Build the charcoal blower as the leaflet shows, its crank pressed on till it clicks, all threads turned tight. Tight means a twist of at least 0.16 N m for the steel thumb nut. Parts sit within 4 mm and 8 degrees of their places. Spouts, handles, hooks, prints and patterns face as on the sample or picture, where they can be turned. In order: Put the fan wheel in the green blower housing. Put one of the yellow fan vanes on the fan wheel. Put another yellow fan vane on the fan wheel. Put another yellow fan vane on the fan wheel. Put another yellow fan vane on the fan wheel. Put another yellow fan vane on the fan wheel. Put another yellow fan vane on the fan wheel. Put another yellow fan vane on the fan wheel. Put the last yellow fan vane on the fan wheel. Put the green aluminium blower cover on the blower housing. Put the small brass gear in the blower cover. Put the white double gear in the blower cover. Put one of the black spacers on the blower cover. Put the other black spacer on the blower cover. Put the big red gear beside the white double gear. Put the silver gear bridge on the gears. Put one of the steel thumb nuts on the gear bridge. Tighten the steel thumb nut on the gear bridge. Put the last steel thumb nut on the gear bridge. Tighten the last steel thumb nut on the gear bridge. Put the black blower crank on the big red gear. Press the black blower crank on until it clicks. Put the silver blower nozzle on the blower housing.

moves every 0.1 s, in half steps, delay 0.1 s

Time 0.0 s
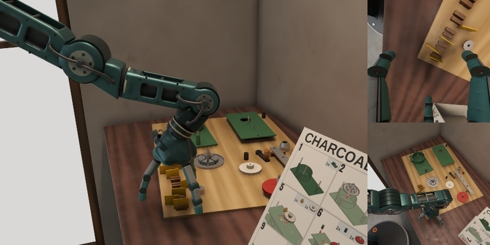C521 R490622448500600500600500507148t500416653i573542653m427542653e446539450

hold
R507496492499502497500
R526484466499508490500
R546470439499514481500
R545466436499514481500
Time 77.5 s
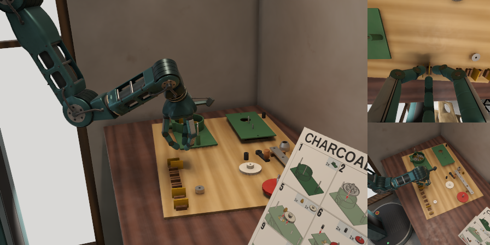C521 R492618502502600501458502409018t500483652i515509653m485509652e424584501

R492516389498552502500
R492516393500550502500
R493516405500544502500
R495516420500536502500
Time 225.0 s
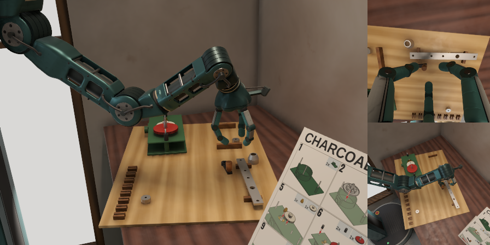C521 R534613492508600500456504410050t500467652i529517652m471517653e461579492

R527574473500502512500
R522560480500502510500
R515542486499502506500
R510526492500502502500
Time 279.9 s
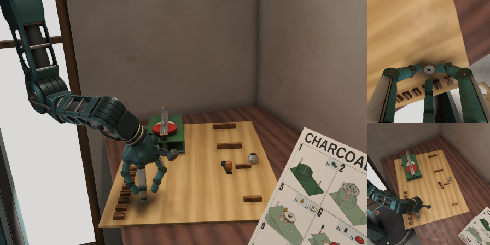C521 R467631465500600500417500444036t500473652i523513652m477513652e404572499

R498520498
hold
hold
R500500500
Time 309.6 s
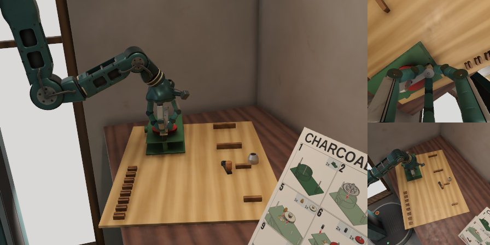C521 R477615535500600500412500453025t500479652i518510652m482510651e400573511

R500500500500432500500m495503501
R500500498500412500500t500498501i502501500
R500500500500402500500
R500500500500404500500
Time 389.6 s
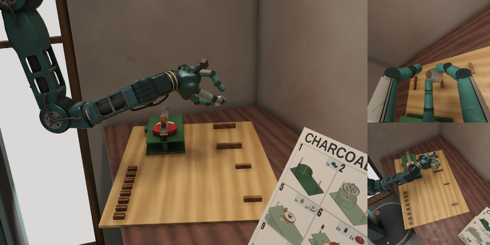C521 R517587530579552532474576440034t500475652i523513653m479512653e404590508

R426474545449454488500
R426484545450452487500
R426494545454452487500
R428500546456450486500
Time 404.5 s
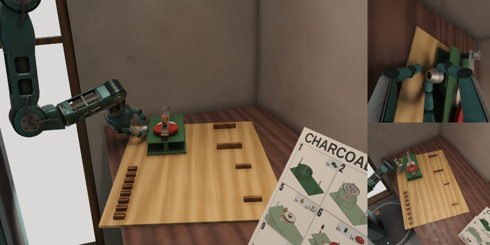C521 R453632573548570553588460474035t500476653i524514653m477513653e384590504

Rt500499500i490494498m506496499
Rt500496500i488493497m508495499
Rt500496499i486492495m510494497
Ri485491493m512493495
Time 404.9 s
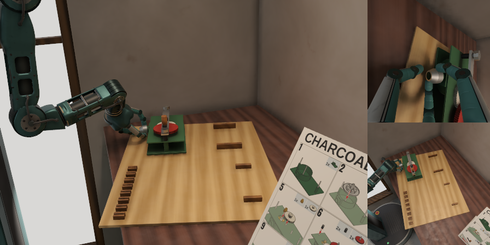C521 R453632573548570553588459474033t500477653i523513654m478513654e384590504

Rm513493494
hold
hold
R502500500502502502500
R502500502503504507500
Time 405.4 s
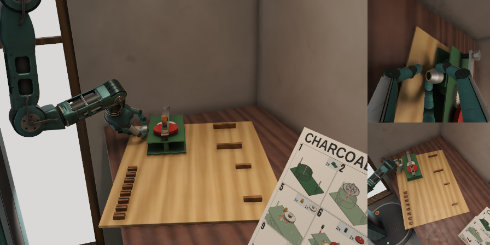C521 R453632573548570553587459474034t500475652i522513654m478513654e384590504

R502498502504506511500
R502498500506508513500
R502498500506506511500
R502498500503506507500
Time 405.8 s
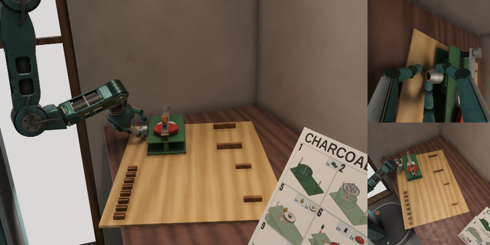C521 R453631573545572553589468468034t500475652i522513653m478513654e385590505

R502498500493504503500
R502500500482502501500
R502500502467500500500
R502500502457500500500i498499499m504498498
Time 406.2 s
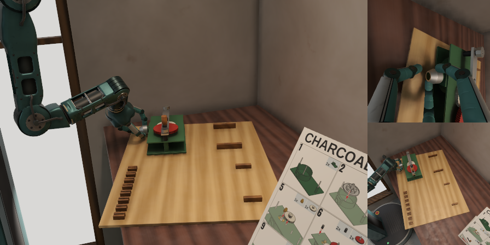C521 R453631574545578543589465471034t500475652i522513653m478513654e389591506

R504498503462500499500m505497496
R504498503474500499500m506496496
R502500500498500502500m508495495
R502500498520500502500m509495496
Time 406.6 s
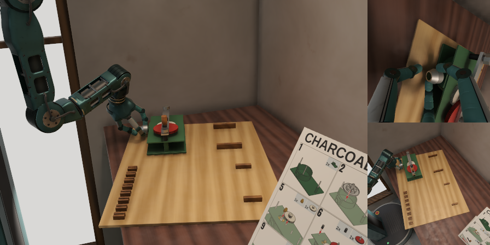C521 R453632574545585528589460478035t500475652i523514653m478513652e394591511

R503500496542500502500m511494496
R503500494553500500500
R503502496549500499500
R502500498535500500500
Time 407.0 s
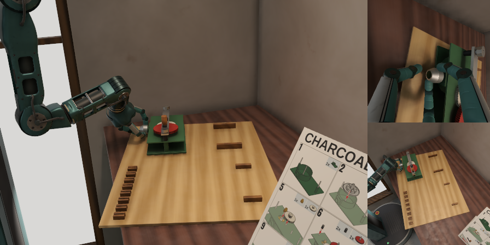C521 R453632573544571554589470466034t500475652i525515654m481511651e385590505

R502500502508500499500
R503498505482500499500
R503498507458500498500
R505498507445500498500i495497498m497502502
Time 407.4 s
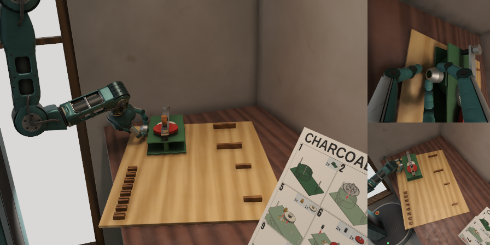C521 R453632573544575548589468469034t500475652i525515654m481511651e387591506

R505498507449500499500i496497498m496503503
R503498505462500499500m496503503
R502500502478500500500
Ri498499499m502499500
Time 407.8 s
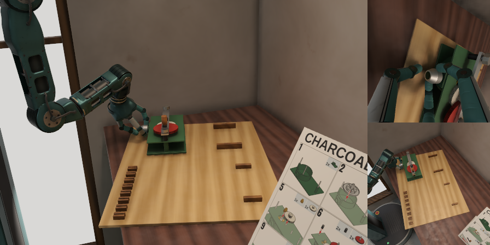C521 R454632574545585526589459479037t500475652i523513653m476514655e396591512

Rm506496497
Ri498499499m509495495
Ri498499499m506496497
Ri499499500m501500500
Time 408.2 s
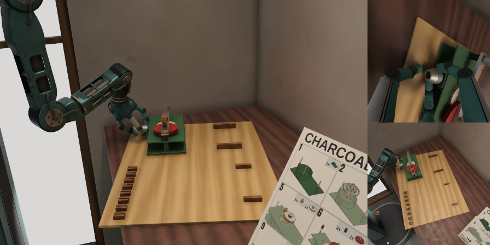C521 R454632573545585526589459479035t500475652i525514653m479512653e396591512

Ri499500500m497502502
Rt500498500i501500500m497502501
Rt500497500i501501500m497502501
R500500498500498498500t500496500i502501500m497502500
R498500498501496496500i503502500m496502500
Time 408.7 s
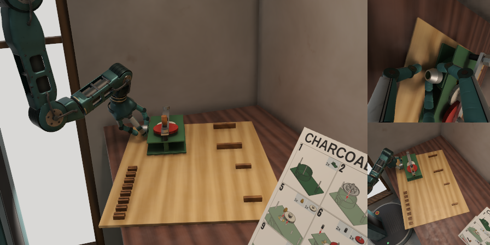C521 R454631573545585526589459480041t500472652i526515653m475515655e396591512

R496502499501494492500i502501500
R494502499502490490500i500500499
R496502497501492492500t500498501i499499500
R498502500501494494500t500497501
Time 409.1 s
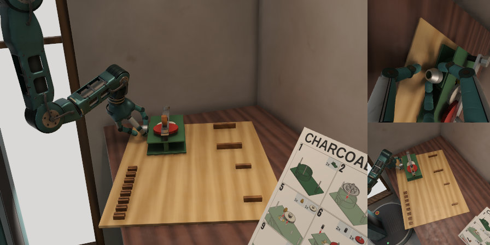C521 R453631573549582530587454484044t500472652i527516652m472516654e393591510

hold
Rt500496501
hold
hold
Rt500504501i491495500m511494498
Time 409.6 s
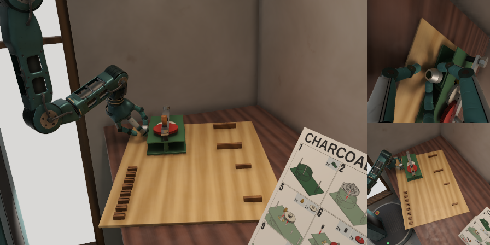C521 R453631573549581531587453485044t500472652i526515653m472516654e393591509

Rt500511504
hold
Rt500508502i489493498m510494498
Ri486492496m512493496
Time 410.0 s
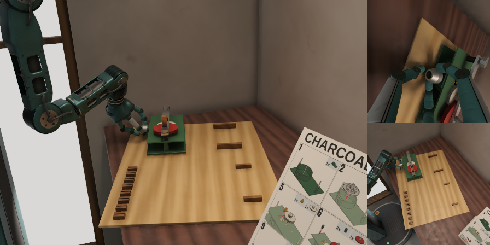C521 R453631573549581531587453485031t500482656i523513654m477513654e393591509

hold
hold
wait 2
Rt500513495
Rt500512495
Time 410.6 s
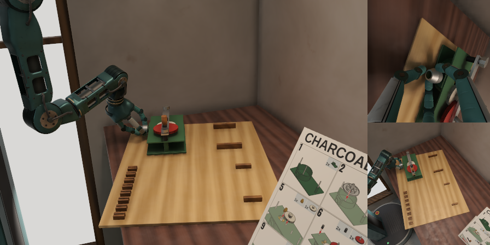C521 R453631573550581531587453485028t500485655i522513655m478513654e393591509

Rt500512494
Rt500516491
Rt500520487m511494496
Rt500522484
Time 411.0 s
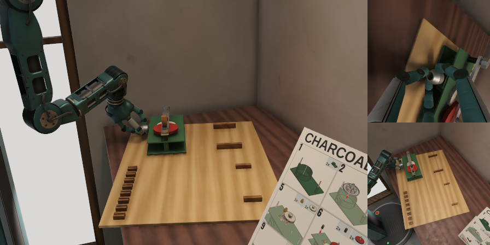C521 R453632573549582530587453485022t500492652i522513655m479512654e393591509

hold
hold
Rt500487509
Rt500484510
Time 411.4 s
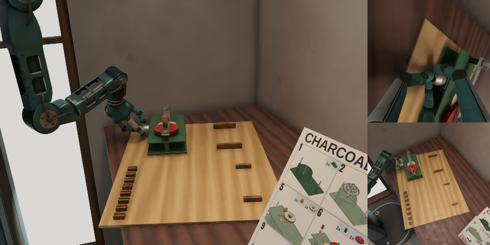C521 R452632573549582530587454485013t500502645i518511654m481511654e393591509

Rt500481511i491495496
Rt500487506
R504494499502500498500t500503499
R507496497513496496500t500512493
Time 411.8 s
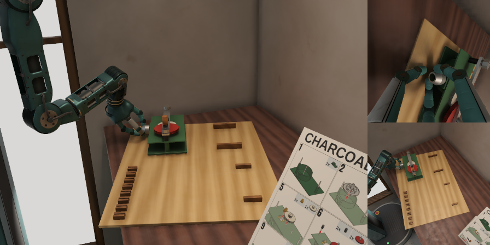C521 R452632573549582530587454485021t500486655i518511654m481511654e393591509

R507498493525494495500t500511494
R507498493543496496500t500505497
R507498493557500498500
R507498495555502500500t500498501
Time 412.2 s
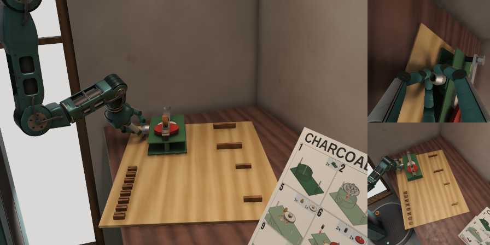C521 R453632573548570553588458476014t500496650i518511654m481511653e384590504

R509498496541502499500
R509496498513502496500
R509494498487502495500
R506492499466502498500
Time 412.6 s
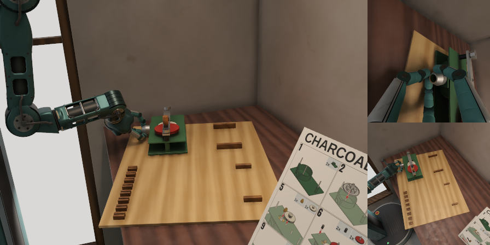C521 R453633573549563560587461471014t500495651i517510654m482510653e381590503

R508492501454500497500
R507490503445500498500t500501499
R507490503446502496500t500501500
R507488503456502496500i494496497
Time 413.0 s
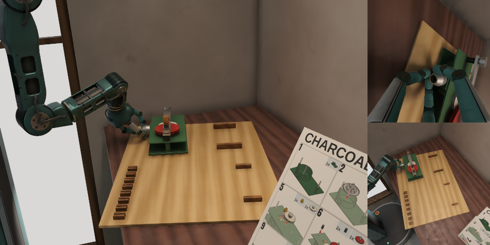C521 R453633573549580534587453487012t500495650i516509653m482510653e391591508

R507488503470502496500i495497498
R506490501494500497500
R506492499516500499500i496498499
R505494497537500499500
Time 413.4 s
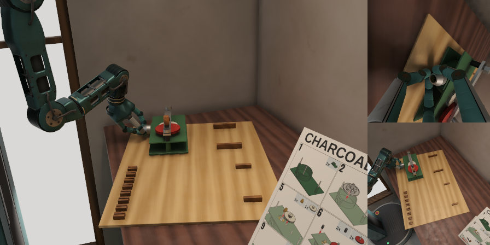C521 R453633573549583528587452490012t500496651i516509653m482510653e394591510

R505494497549500499500
R505496495555500498500
R505496497555500500500
R505496497547502499500m505497498
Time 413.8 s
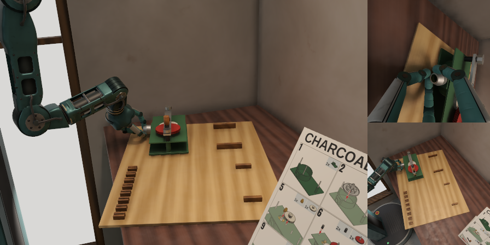C521 R453633573548568555588459474010t500496651i516509654m484509652e384590504

R505494497533502498500m503499499
R507494497511502498500
R506492499488500498500
R506492501468500498500
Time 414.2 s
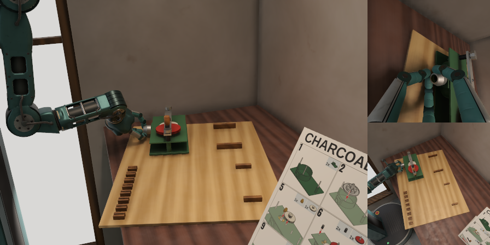C521 R453633573548563561587461471010t500496651i515509654m484509653e382590504

R506492503454500497500
R506492503450500497500
R507490503450502497500
R506488503458502496500i499499500
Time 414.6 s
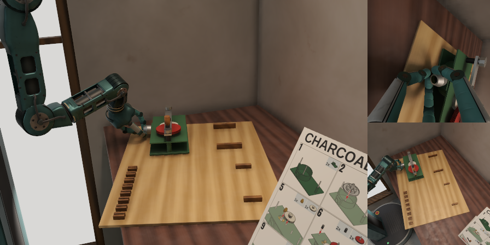C521 R454633573548578540587454484009t500496651i514508653m484509653e388591506

R506488503470500496500
R506490503484500497500i499500500
hold
hold
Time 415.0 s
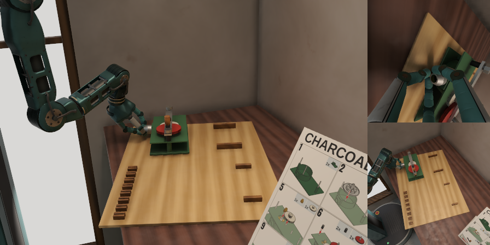C521 R454633573549583524587451492010t500496651i515508654m483510653e395591512

R504494501m503498499
R502496500i499500500m501499500
Ri501500500m499500500
Rt500498500m499501500
Rt500497500i502501499m498501499
Rt500497500i502501499m498501499
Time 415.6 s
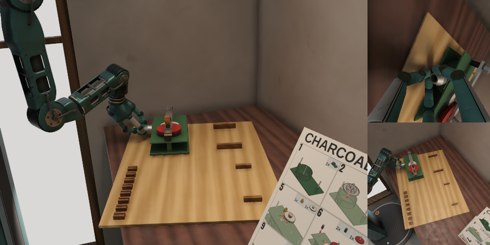C521 R454633573550583525587451492013t500495651i516509654m482510654e395591512

R502498500504500501500t500493500i504503499m496502499
R502498498506500499500t500485501i509505499m491505499
R504498499512502500500t500480502i514508499m486508499
R505500497516502501500t500484502i509505500m486508499
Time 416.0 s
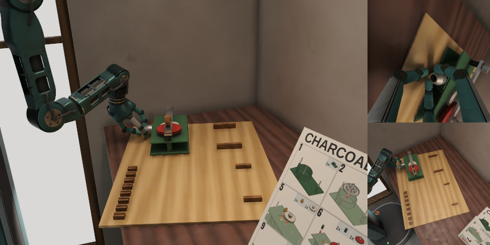C521 R454632573550582527586451491025t500486651i520512653m478513653e395591511

R505500497518502501500t500491501i503502500m495503500
R503502496520502502500t500492501i498499500m502499500
R502502498520502504500t500492501m506497500
R502504498518502503500t500492501m506496500
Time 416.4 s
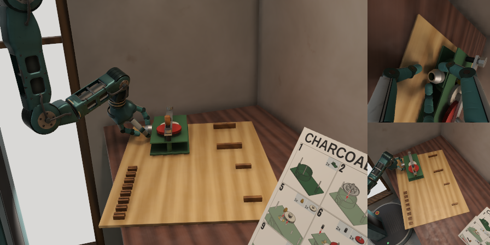C521 R456632572550578538587454482046t500473651i527516652m469518652e391591508

R502504498514502501500
R500504498510502500500
Rt500495502
Rt500495502
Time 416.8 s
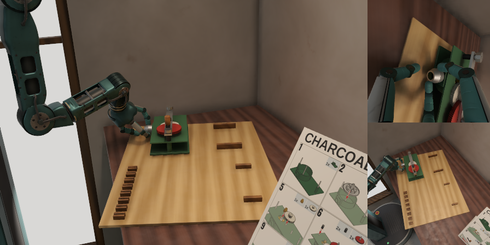C521 R456631572550575544587456476044t500470651i526515652m474515652e389591506

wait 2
R500504502
R502504502t500496502
R502504502t500496502
R502504502t500496502
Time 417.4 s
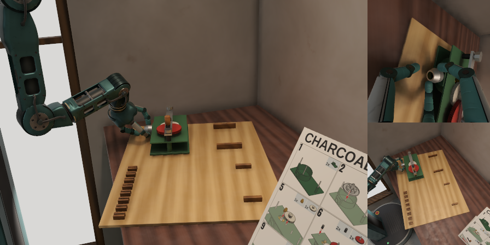C521 R456631572550575544587456476044t500469652i526515652m474515652e389591507

R502504502
R502504502
hold
Rt500497501
Rt500504499i494497500m506497500
Rt500510499
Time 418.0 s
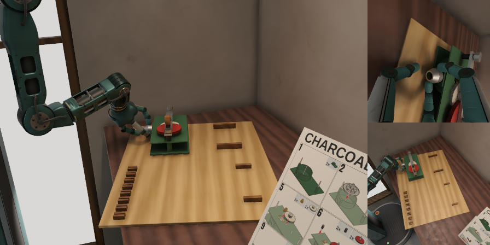C521 R456631572549575544587457476044t500469653i526515652m474515652e389591507

Rt500515498
Rt500507500i495497500m505497500
Rt500498500i492495498m508495499
Rt500494501i490494497m510494498
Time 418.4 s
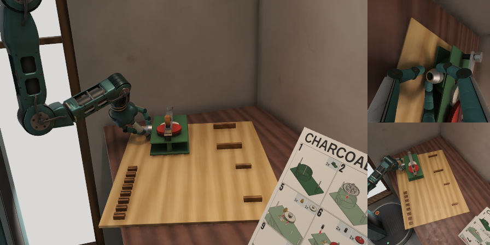C521 R457631573550575544587456476031t500481652i523513654m477513653e389591507

Rt500495501i488493496m512493497
Ri486492495m513492495
Ri485491493m514492494
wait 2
R502502500492500500500
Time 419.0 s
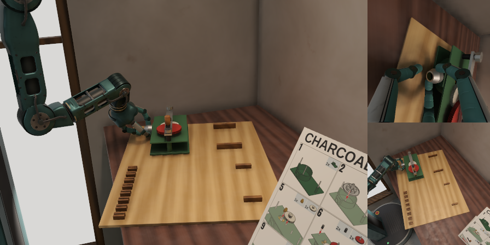C521 R457631573550575544587456476034t500475653i522513653m478513654e389591507

R502502500482500501500
R504502503469500500500
R504502503461500501500t500499500i498499499m502499498
R504500503465500500500t500497500i497498498m502499497
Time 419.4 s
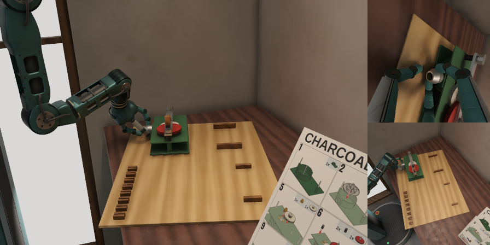C521 R457632573550580535587454482033t500476652i522513653m478513654e393591509

R502500502476502500500t500495500i495497498
R502500500496502499500t500494501i494496498
R501502496518500501500t500493502i493496498m503498498
R501504494536498501500i492495498
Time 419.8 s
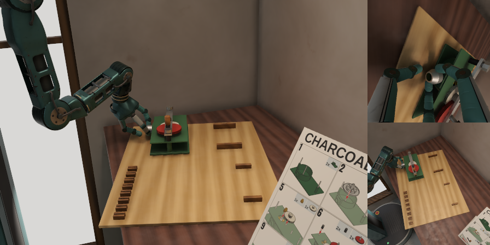C521 R457632573550584523587452488034t500475651i521512652m477514653e396591513

R501504494549500501500
R501506494555500500500
R501506496555500500500
R503504496545502500500t500502501i499499499
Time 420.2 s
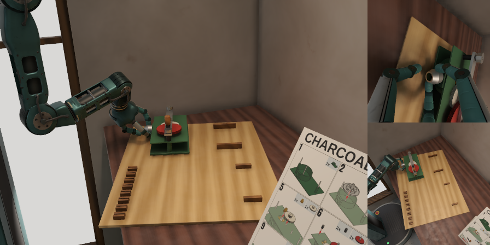C521 R457632573548572550587459474036t500473652i521512654m476514652e387591506

R503500494533502500500t500503500i498499497m503498498
R503498494511502498500t500505500m502499498
R503496496488502498500t500502500i496498497
R502496500470502498500t500499500i492496496m501499498
